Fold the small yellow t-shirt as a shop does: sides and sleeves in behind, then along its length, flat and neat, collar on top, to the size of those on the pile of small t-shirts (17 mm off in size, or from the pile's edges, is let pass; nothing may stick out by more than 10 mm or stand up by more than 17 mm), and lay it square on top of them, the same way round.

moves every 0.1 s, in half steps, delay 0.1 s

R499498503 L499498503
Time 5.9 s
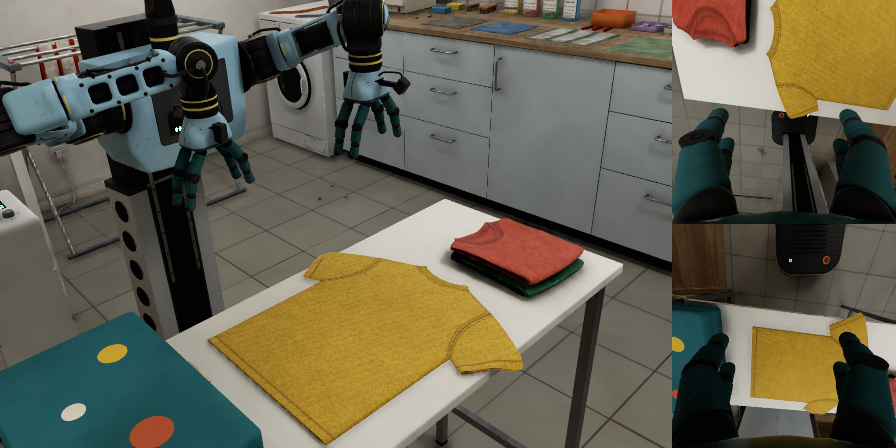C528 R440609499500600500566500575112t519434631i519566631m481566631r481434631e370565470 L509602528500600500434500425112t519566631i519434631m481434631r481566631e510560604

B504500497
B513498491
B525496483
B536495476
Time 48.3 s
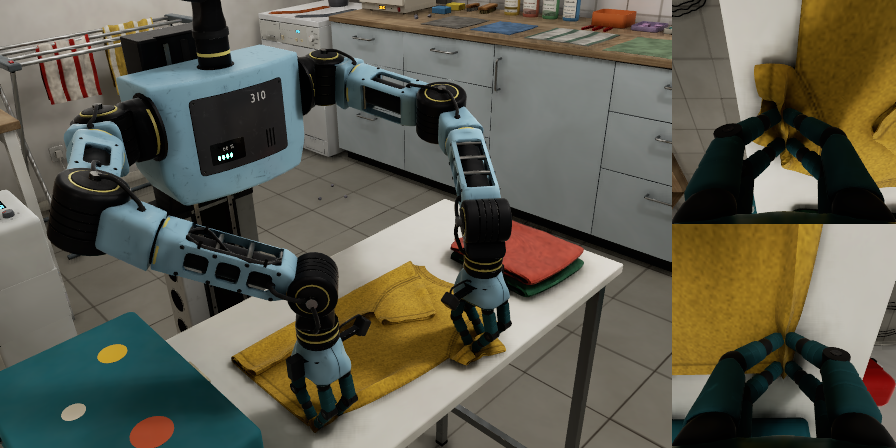C528 R485667422500600500565500424000t519493631i519508632m481507632r481492632e414584431 L549667459500600500435500576000t519505631i519491631m481495631r481510631e544592534

R495482507495500496500 L492468511495500496500
R493482508495500496500 L490468512495500496500
R493482508495500494500 L489470514494500496500
R493484508493500495500 L488470515493500495500
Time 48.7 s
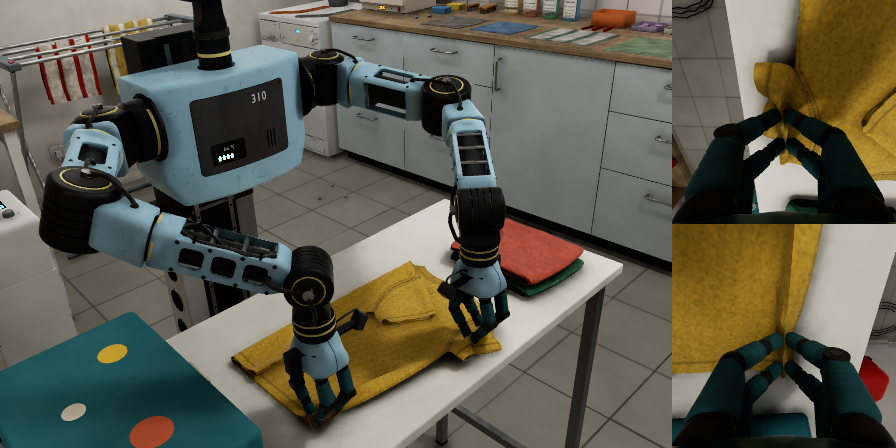C528 R485664422503600497565496424000t519493631i519508632m481507632r481492632e411582430 L548662461503600497435504576000t519505631i519491631m481495631r481510631e546589538

R493486508493500495500 L487472518493500495500
R492486511493500495500 L484472522493500495500
R491486513492500493500 L482474522492500493500
R488486513492500493500 L479476524492500493500
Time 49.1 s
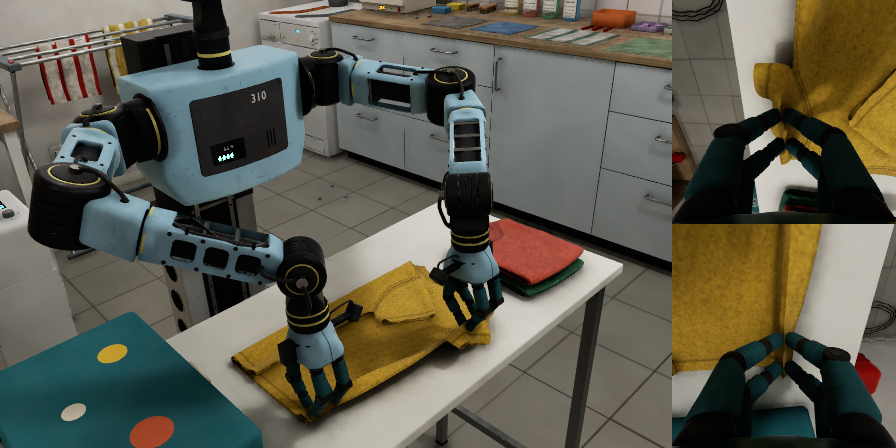C528 R484662423506600493565491424000t519493631i519508632m481507632r481492632e408581430 L546657463506600493435510575000t519505631i519491631m481495631r481510631e549586543

R488488515492500493500 L478478527492500493500
R487488514492500493500 L476480528492500493500
R488488515492500493500 L476482528492500493500
R488490515491500491500 L475484531492500493500
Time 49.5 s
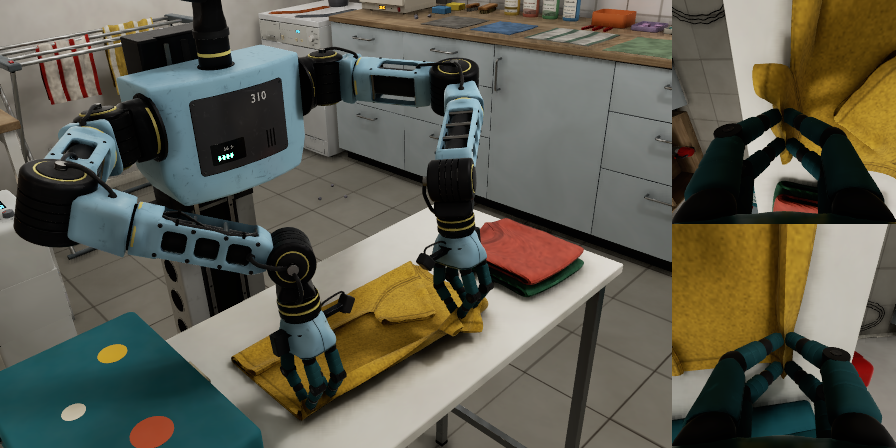C528 R482660425510599488564484425000t519493631i519508632m481507632r481492632e404579429 L543654467511599488436516575000t519505631i519491631m481495631r481510631e552584548

R488492515489500492500e479488499 L473486532492500493500
R488492515489500492500e482486500 L473488532489500492500
R486494516489500492500 L473490532489500492500
R487496518489500492500 L474494533489500492500
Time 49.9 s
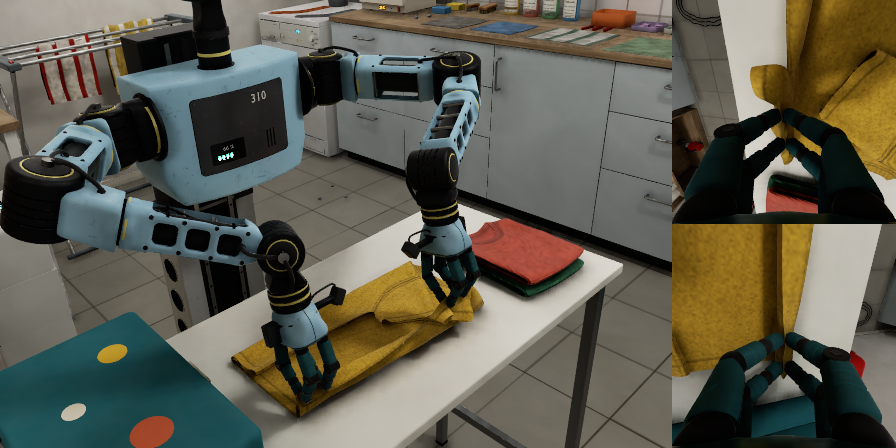C528 R480659427515597482563477426000t519493631i519508632m481507632r481492632e400577429 L539652472515597482437523574000t519505631i519491631m481495631r481510631e554583554

R486496516491500491500 L472496532492500493500
R486498516491500491500 L473498532492500493500
R486498516491500491500 L473500532492500493500e504494516
R486500516490500494500 L475504531491500491500
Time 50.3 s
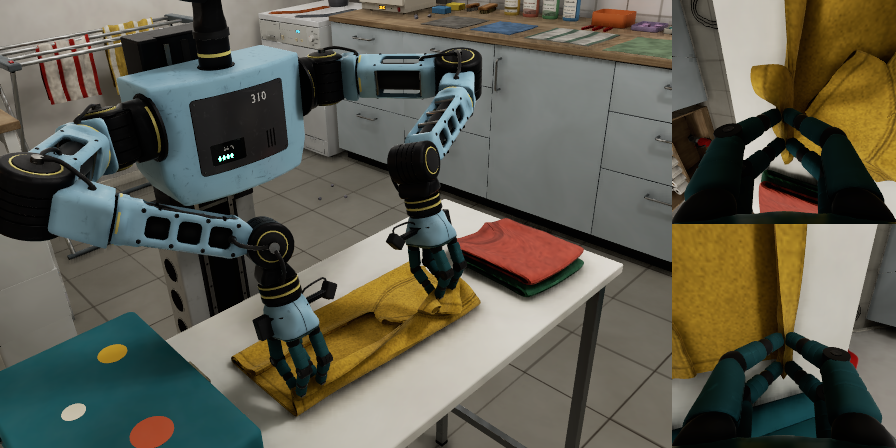C528 R478658430520595477562470427000t519493631i519508632m481507632r481492632e397577429 L535651477520595477438530572000t519505631i519491631m481495631r481509631e555582558

R488502515490500494500 L475506531491500491500
R488504515490500494500 L475510531491500491500
R489506514491500491500 L476512528492500493500
R489506514491500491500 L477514525492500493500
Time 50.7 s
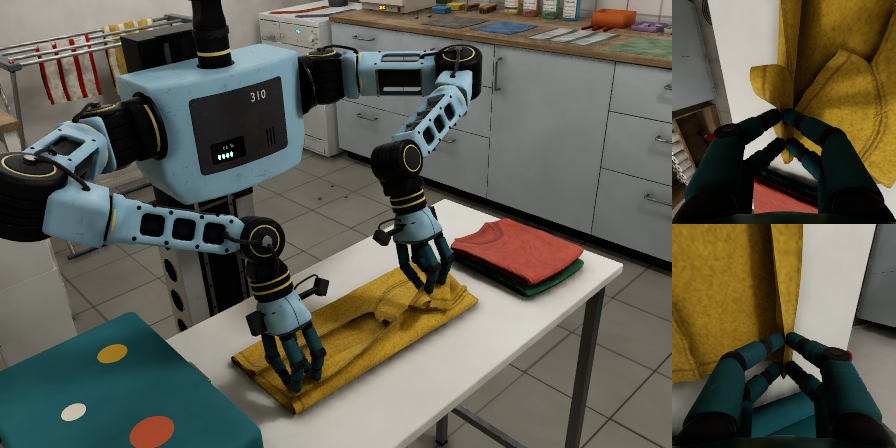C528 R476659432523593472561464429000t518493631i519508632m481507632r481492632e395577429 L531652481524593472439537570000t519505631i519491631m481495631r481509631e555582561

R488506513492500493500 L479514524492500493500
R490506512492500493500 L480518523492500493500
R490508512492500493500 L482520522493500495500
R492510511492500493500 L485522519493500495500
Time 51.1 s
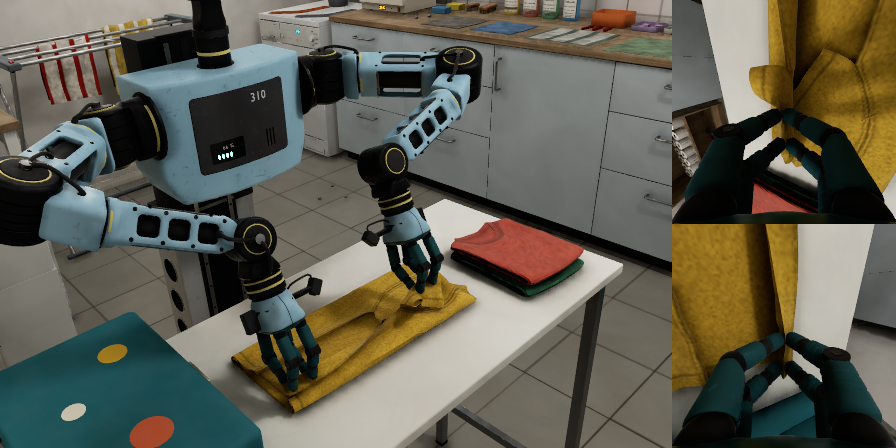C528 R475660433527591468559458431000t518493631i519508632m481507632r481492632e393579429 L528655485528590468441543569000t519505631i519491631m481495631r481509631e556584562

R494512510493500495500 L486522516493500495500
R495512507493500495500 L487524514493500495500
R494512505493500495500 L490526512493500495500
R496512505 L493526508
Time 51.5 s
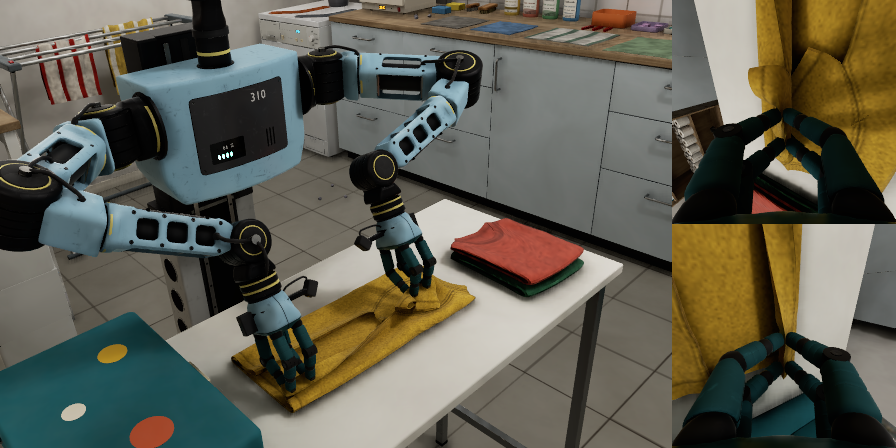C528 R474662435530588464557453433000t519493631i519508632m481507632r481492631e393581429 L526659487531588464442547567000t519505631i519491631m481495631r481509631e556587562

R496512505495500496500 L495526507495502496500
R497510504 L496518505
hold
hold
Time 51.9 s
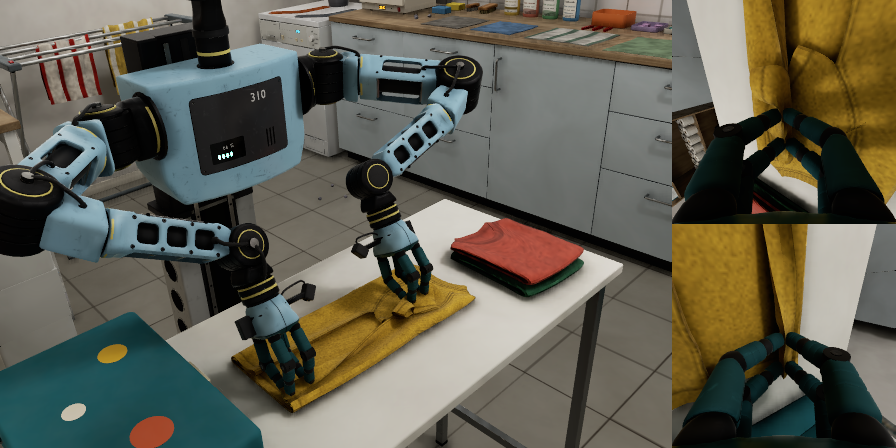C528 R474664435532587462556450434000t519493631i519508632m481508632r481492631e393582429 L525663488532587462444550566000t519505631i519491631m481495631r481509631e555589562

hold
hold
hold
hold
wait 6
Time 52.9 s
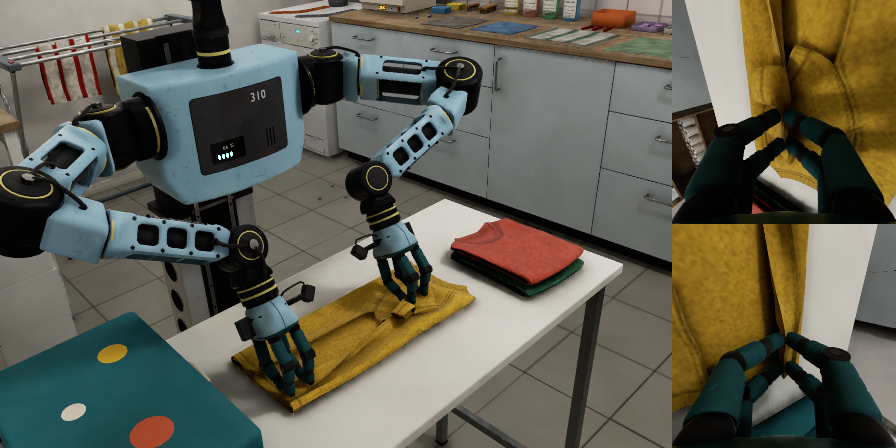C528 R474664435532587462556450434000t519493631i519508632m481508632r481492631e393582429 L525663488532587462444550566000t519505631i519491631m481495631r481509631e555589562

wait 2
R499498503t500528480i500458464m500458463r500540466 L497498504t499472480i500541467m500538467r500461469
R496496505t500512492i500476484m500477484r500522485 Lt499489491i500523485m500520485r500478486
R495496507501500502500t500491499i500504497m500505497r500495498 L496496506501500502500t499510499i500496498m500492498r500504499
R495496507t500483501i500515499m500516499r500485500 L496496506t499518500i500485500m500482500r500515500
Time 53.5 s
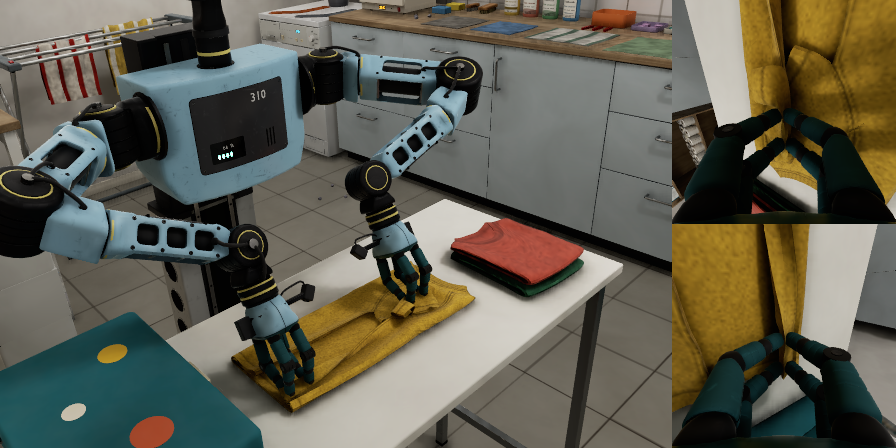C528 R473664435532587462556450434000t519492630i519508631m481508631r481491630e393582429 L525663488532587462444550566000t519508630i519492630m481493630r481509630e556589562

R495496507t500482501i500518499m500518499r500482500 L495496507503500501500t499519501i500482501m500480500r500518501
R495496507503500501500i500516501m500516500r500485501 L494496505503500501500t500513502i500485502m500484502r500515502
R494496505t500496500i500507500m500507500r500494500 L494496505t500504501i500494501m500494501r500506501
R494496505503500501500i500501500m500501500 L494496505501500502500
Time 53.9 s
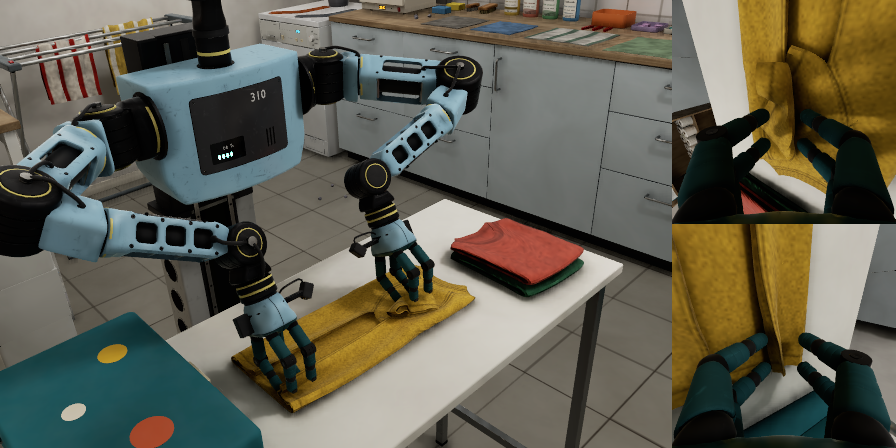C528 R472663436531588463557452433034t519475631i519525631m481525631r481475631e392582429 L524662489531588463443548567033t518525631i519476631m481475631r481525631e556589562

R495496507t500502500i500497500m500497500r500503500 L495496507501500502500m500501500r500499500
R495494507502500504500t500511497i500483495m500484495r500517495 L496494506504500503500
R495486507505500504500t500501500i500499500m500500501r500501500 L498488505505500504500
R496478505505500506500i500503501m500502501 L499478503507500505500
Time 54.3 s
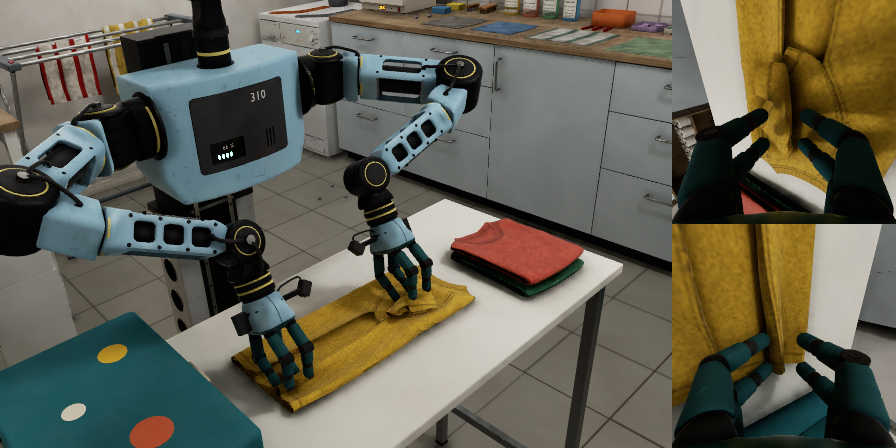C528 R472662437530588464557453433018t519481630i519516629m481517629r481484629e392581429 L523661490530589465443547567032t518524632i519476631m481476631r481524631e556588563

R497472504508500507500r500492502 L501470497508500507500
R501468502511500508500 L504464494511500508500
R504468498513500512500e510474502 L510466488512498510500
R509472495513500512500 L515468481513498512500
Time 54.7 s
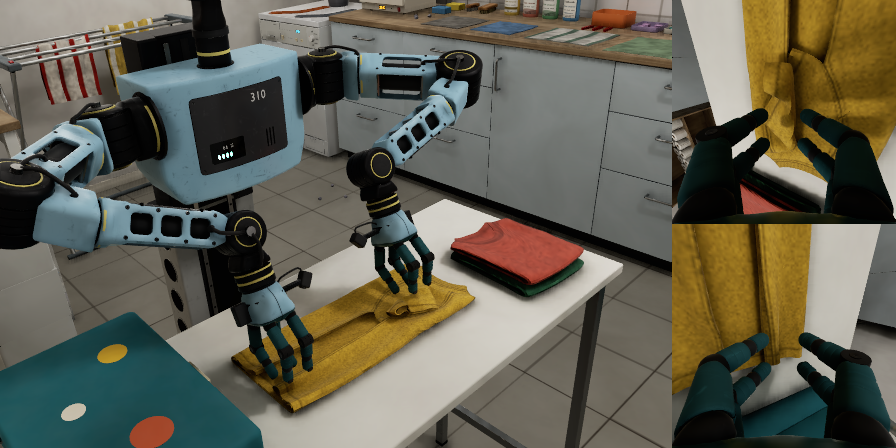C528 R471658437526592469559460430031t519477631i519523631m481523631r481477631e391578429 L524656489526591469441540570032t518524632i519476631m481476631r481524631e556585563

R513478491513500512500 L520476474513500512500
R516482487514500511500 L524482468513500512500
R518488486512500510500 L524490468512500510500
R516494487511500508500 L521494471511500508500
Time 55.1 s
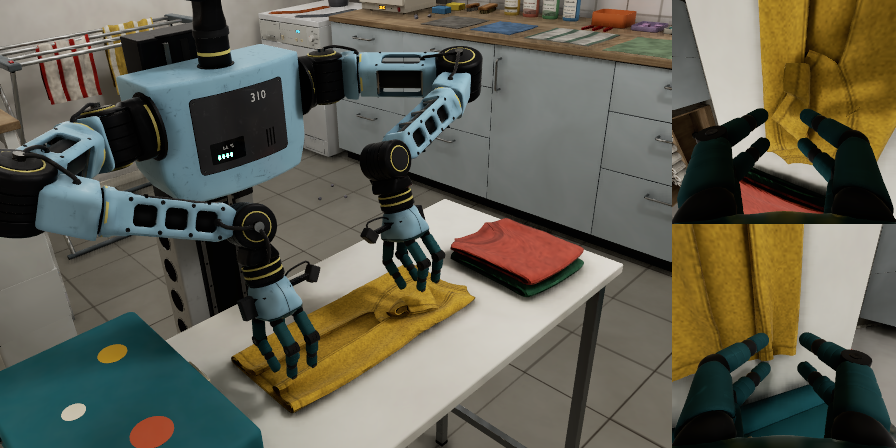C528 R474655436520595476562469428031t519477631i519524631m481523631r481476631e394575429 L528653484520595476438531572032t518524632i519476631m481476631r481524631e555583561

R512496492 L515496481
hold
hold
hold
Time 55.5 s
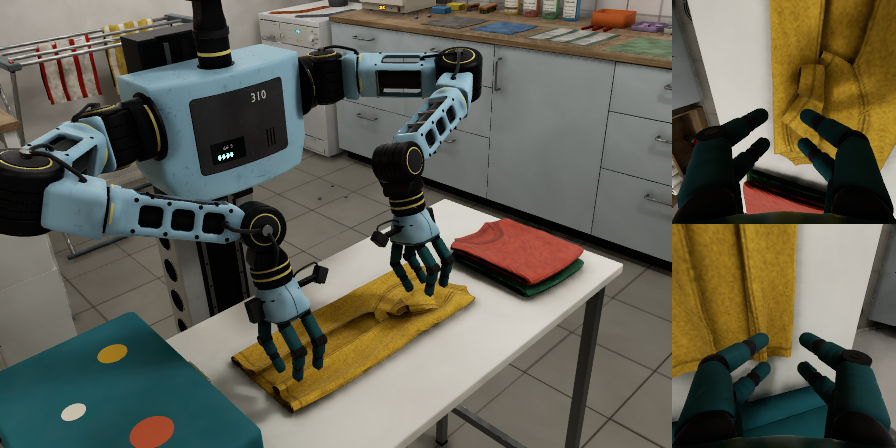C528 R475655434518596479562472427031t519477631i519524631m481523631r481476631e395575429 L530653482518596479437527573032t518524632i519476631m481476631r481524631e555583559

hold
hold
R503502496501500502500 L504502494501500502500
R505502493 L506504486
R509504491503500501500 L511506478e494498480
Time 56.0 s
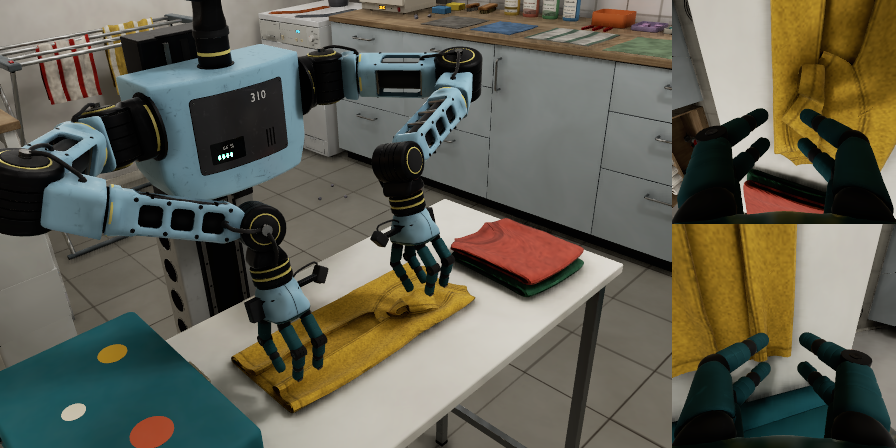C528 R476655434518596479562473427031t519477631i519524631m481523631r481476631e396575429 L530653481518596479437527573032t518524632i519476631m481476631r481524631e555583558

R510506488503500501500 L512508476501500502500
R510508488504500503500 L512512476504500503500
R510512488 L512516476
R508516489504500503500 L511520478504500503500
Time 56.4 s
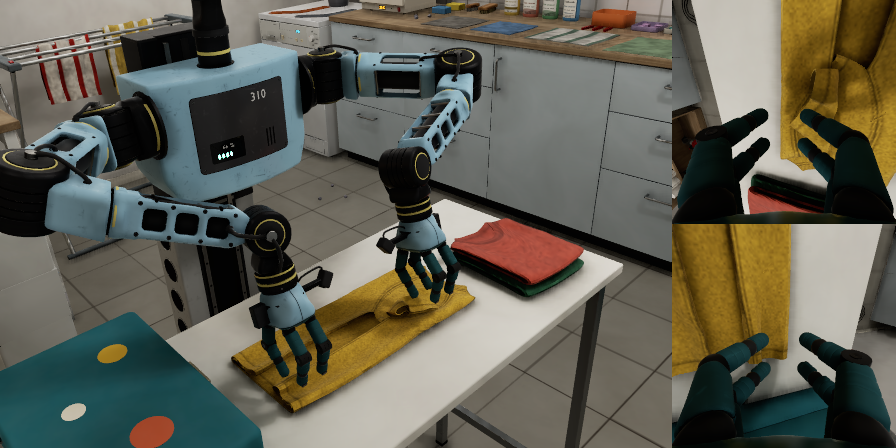C528 R477656432516597481563475426031t519477631i519524631m481523631r481476631e398576429 L532655477516597481437525573032t518524632i519476631m481476631r481524631e554583555

R507522492504500503500 L509524482502500504500
R506524495504500503500 L506528486502500504500
R504524498504500503500 L502530490502500504500
R502524499 L502528495
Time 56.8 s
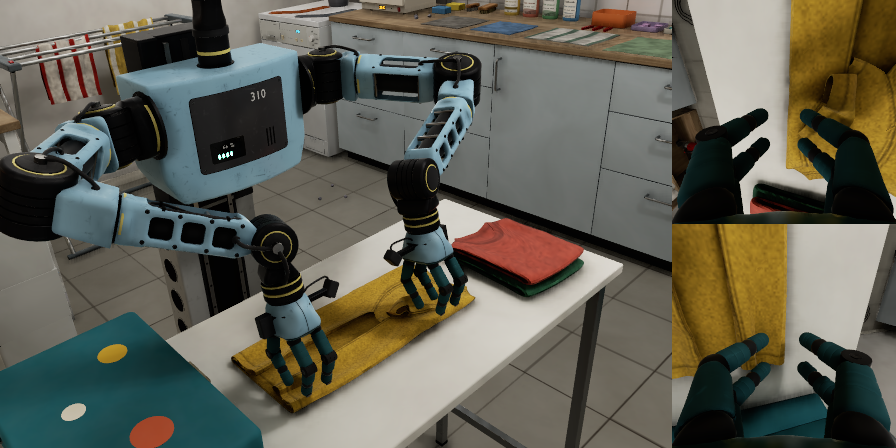C528 R479660431515597483563478426031t519477631i519524631m481523631r481476631e400578429 L534659474515597483436522574032t518524632i519476631m481476631r481524631e553585552

R498522501501500502500 L500524500503500501500
R497514504501500502500 L493516508
R493508508 L487508518
R492502511 L480502523
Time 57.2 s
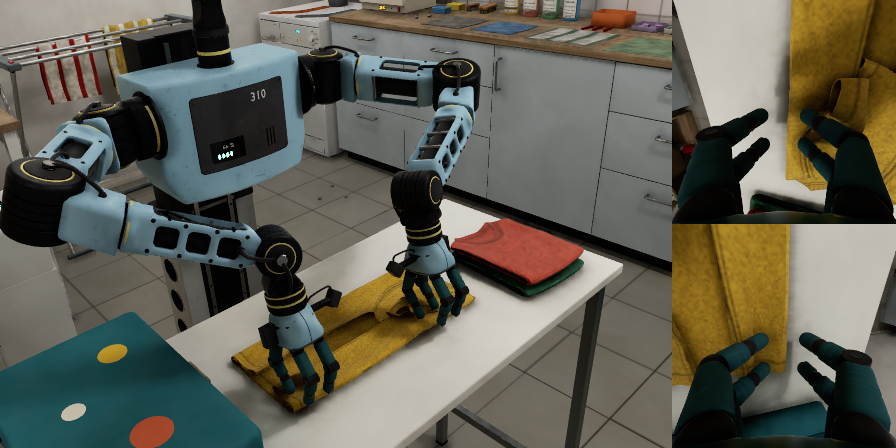C528 R479663431513598484563479426031t519477631i519524631m481523631r481476631e401579429 L533663474514598484436521574032t518524632i519476631m481476631r481524631e553587551

R490500512 L478500527
R492500511 L478500527
R491500509 L478500527
R491500509 L478500527
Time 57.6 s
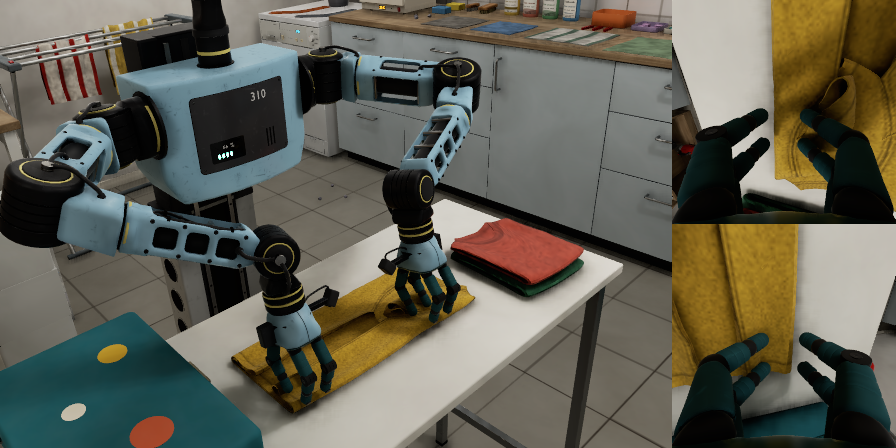C528 R477663432513598484563479425031t519477631i519524631m481523631r481476631e400579429 L530663478514598484436521574032t518524632i519476631m481476631r481524631e553587553

R492500511 L478498527
R492500511 L478498527
R490500512e498496501 L478498527
R490500512e498494501 L478500527e502500508
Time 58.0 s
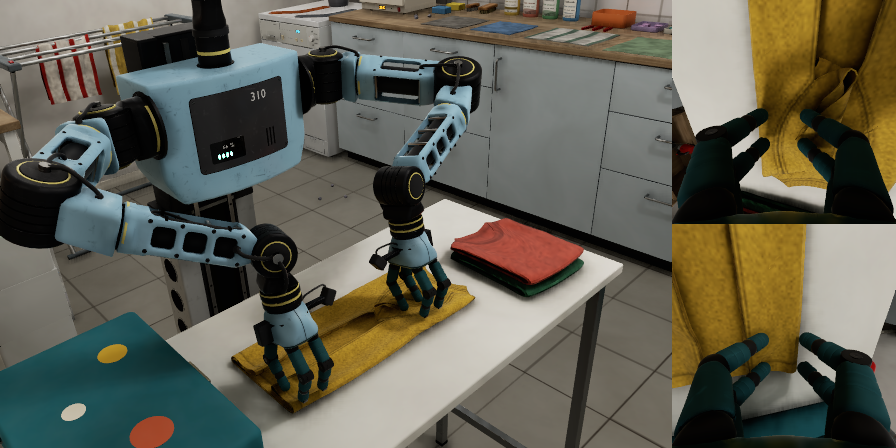C528 R476663433513598484563479425031t519477631i519524631m481523631r481476631e400579429 L526663482514598484436521574032t518524632i519476631m481476631r481524631e554587555

R490500512 L478500527e502498508
R491498509 L480500526e503494505
R492500511 L478500527
R492500511 L478500527
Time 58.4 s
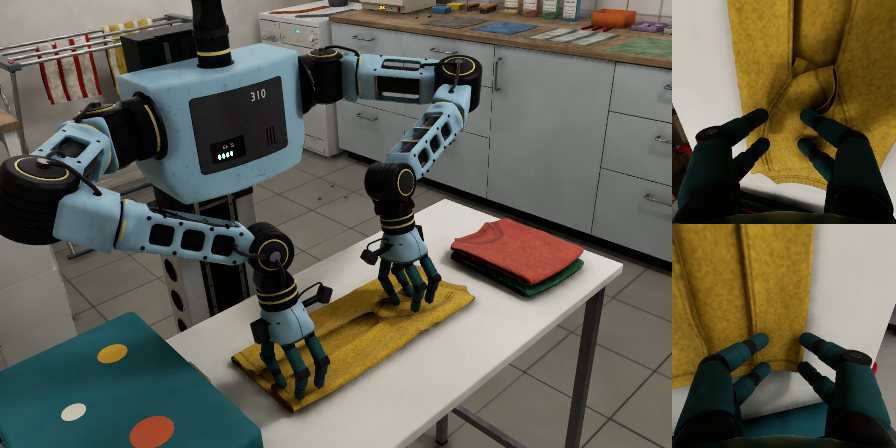C528 R475664435513598484563479425031t519477631i519524631m481523631r481476631e399579429 L523663486514598484436521574032t518524632i519476631m481476631r481524631e555586557

R492498511 L477496525
R492500511 L478500527
R490500512 L478500527
R490500512 L478500527
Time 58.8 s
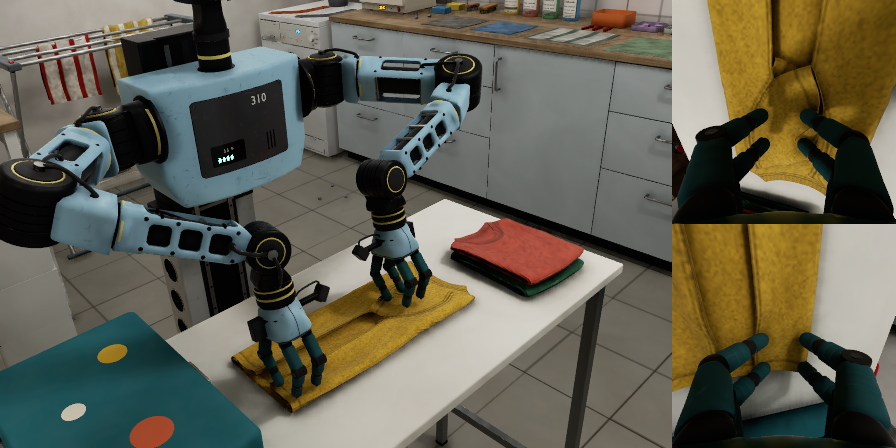C528 R474664436513598484563479426031t519477631i519524631m481523631r481476631e398579429 L520663490514598484436521574032t518524632i519476631m481476631r481524631e555586558

R491500509 L478500527
R491500509 L478500527
R492500511e497494499 L480500526
R492500511 L478500527
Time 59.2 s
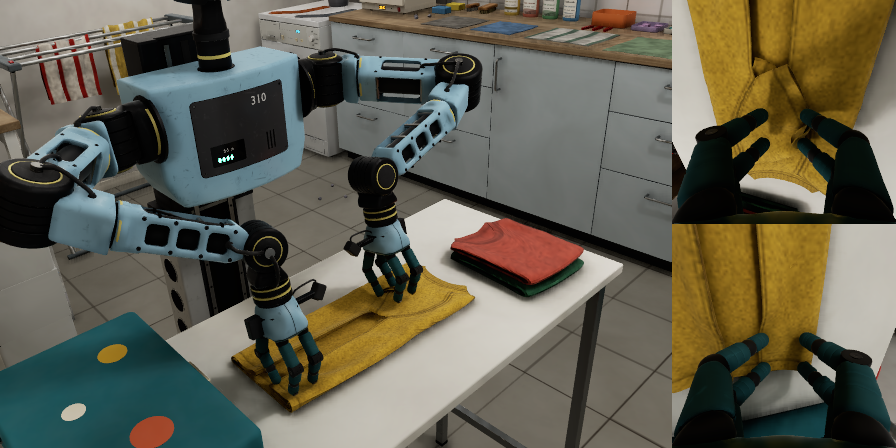C528 R472664438513598484563479425031t519477631i519524631m481523631r481476631e397579429 L516663494514598484436521574032t518524632i519476631m481476631r481524631e555587559

R492500511501500502500 L479500524501500502500
R493500508509500509500 L480502519505500506500
R495500507519500515500 L483502515512500510500
R496498505527500522500 L485502510516500514500
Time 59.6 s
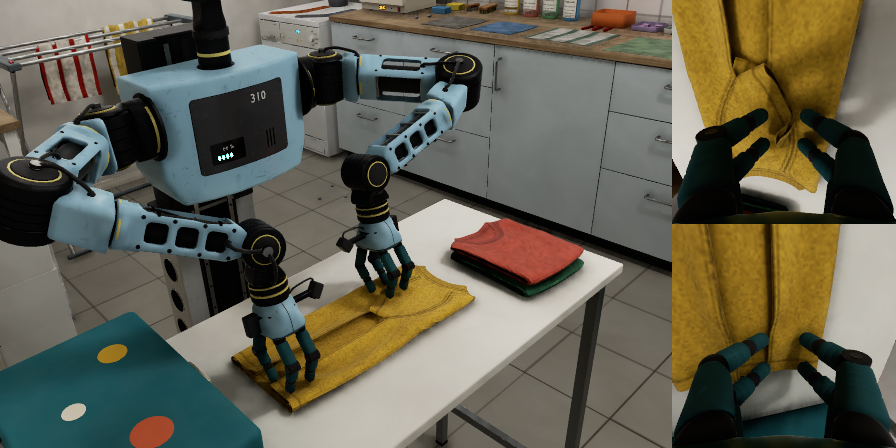C528 R471664439511598486564483425031t519477631i519524631m481523631r481476631e398579429 L513664498512598486436519574032t518524632i519476631m481476631r481524631e555587559

R496498505531500525500 L487502509519500515500
R496498505531500525500 L488502506520500517500
R498498505531500525500 L487502509517500516500
R496498506531500525500 L484500513513500512500
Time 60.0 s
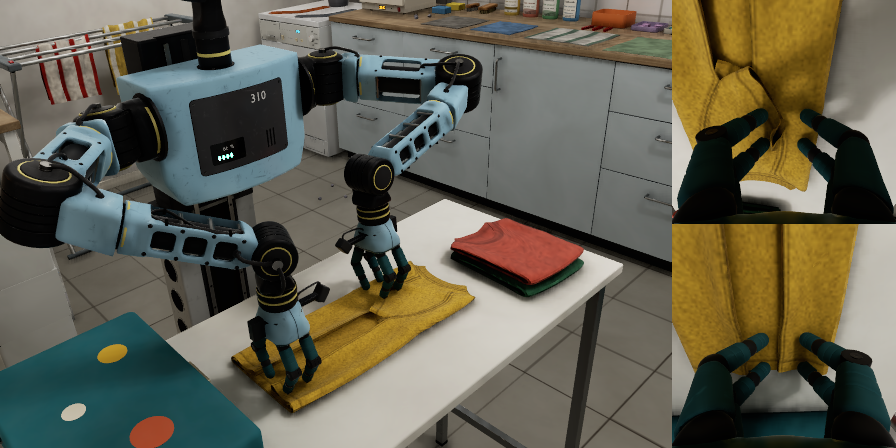C528 R470664440497600503565504424031t519477631i519524631m481523631r481476631e402580429 L511664499504600496435506576032t518524632i519476631m481476631r481524631e555587558

R496498506528500524500 L481500516
R494498510520500517500 L480500519
R491498513512500510500e514502502 L480500522
R489498514e500496500 L481500521
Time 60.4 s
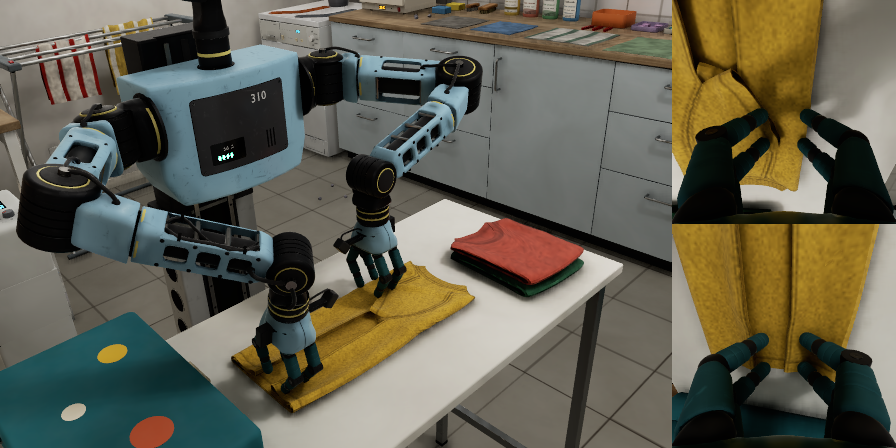C528 R469664441485597517563523426031t519477631i519524631m481523631r481476631e406582429 L508664502500600500435500576032t518524632i519476631m481476631r481524631e555588558

R488498515e496492500 L480500522
R487500514 L481500521
R487500514 L481500521
R487500514 L481498521
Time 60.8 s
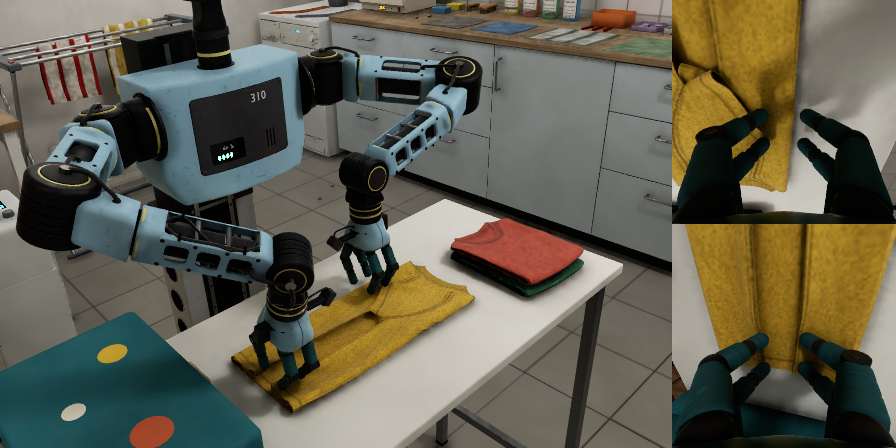C528 R467664444484597518563524426031t519477631i519524631m481523631r481476631e405581429 L505664505500600500435500576032t518524632i519476631m481476631r481524631e555588558

R489498514 L481498521
R490494512496500497500 L484496517
R493486508493500495500 L488492513
R496478505491500491500 L491484509
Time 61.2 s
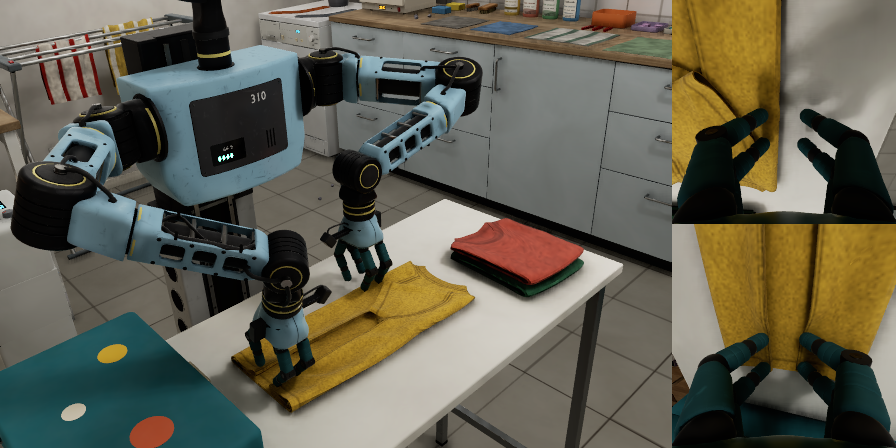C528 R466664445485597517563523426031t519477631i519524631m481523631r481476631e403580429 L502664508500600500435500576032t518524632i519476631m481476631r481524631e555588559

R499470503487500488500 L492476506
R502460499485500488500 L489464505
R504450495485500488500 L489452501
R507444492485500488500 L488442499
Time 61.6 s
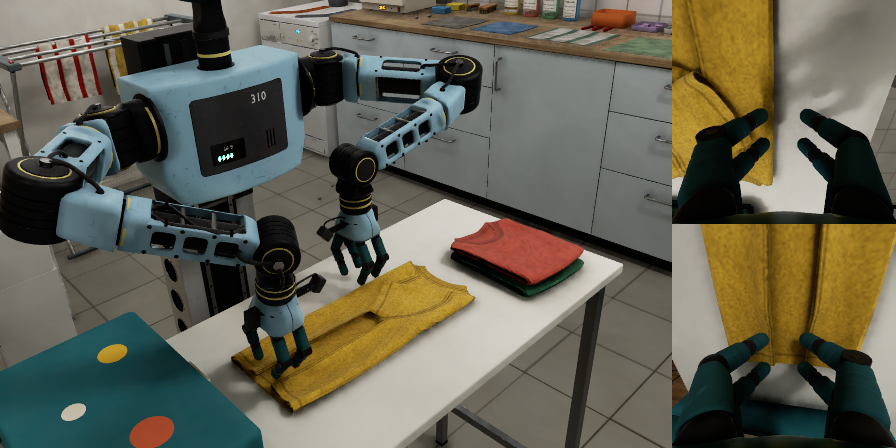C528 R466659445491599510564513425031t519477631i519524631m481523631r481476631e399577429 L501660509500600500435500576032t518524632i519476631m481476631r481524631e555586559

R508440489485500488500 L490436494
R510444488486500489500 L490438494
R510450488489500492500 L492444493
R508464494493500495500 L494460496
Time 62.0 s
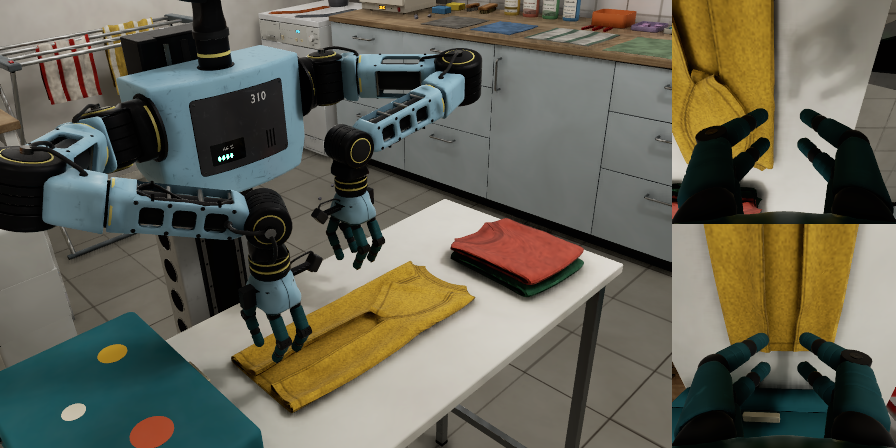C528 R468649443498600502565503424031t519477631i519524631m481523631r481476631e396573430 L499650508500600500435500576032t518524632i519476631m481476631r481524631e555582558

hold
hold
hold
hold
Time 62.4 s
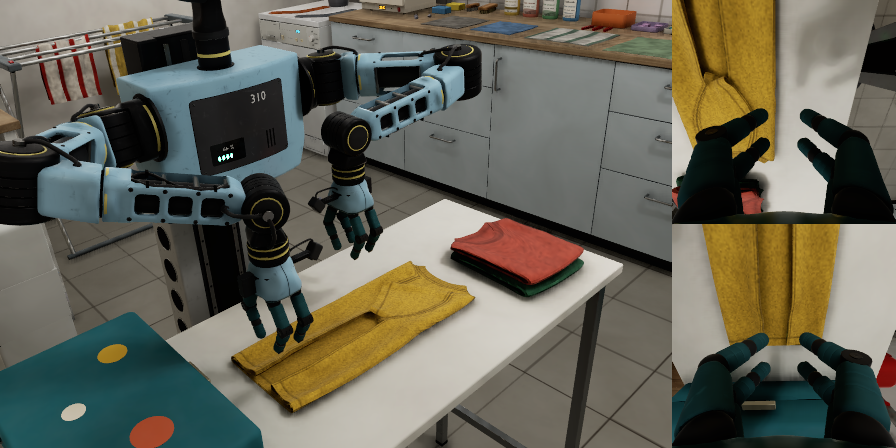C528 R469646442500600500565500424031t519477631i519524631m481523631r481476631e395572430 L499646507500600500435500576032t518524632i519476631m481476631r481524631e555581558

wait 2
R501498497500484500500e503492501 L489498492500486500500
R505496493500470500500 L478496484500472500500
R507494487500458500500 L468496476500460500500
R509494487500456500500 L462494474500454500500
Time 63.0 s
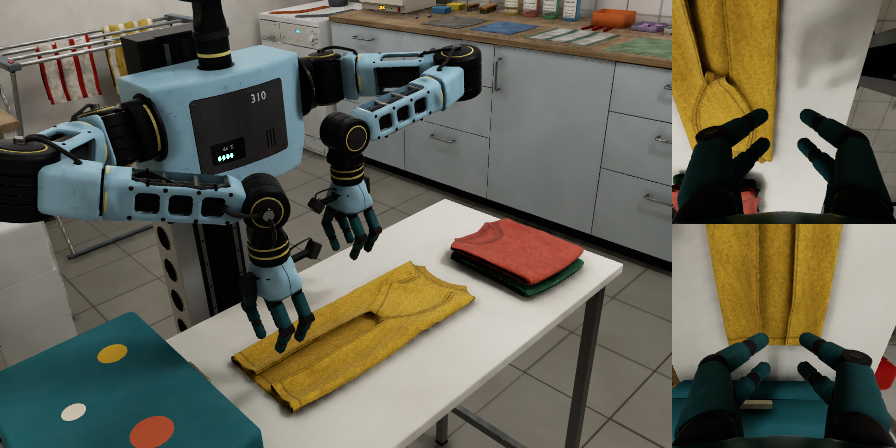C528 R469646442500600500572500430031t519477631i519524631m481523631r481476631e396571430 L497646506500600500428500570032t518524632i519476631m481476631r481524631e554581554

R509494487500454500500 L459494472498454501500e476494445
R509494487500454500500 L453494470498454501500
R511494486500454500500 L452494468498454501500
R510496484500454500500 L451496466500454500500
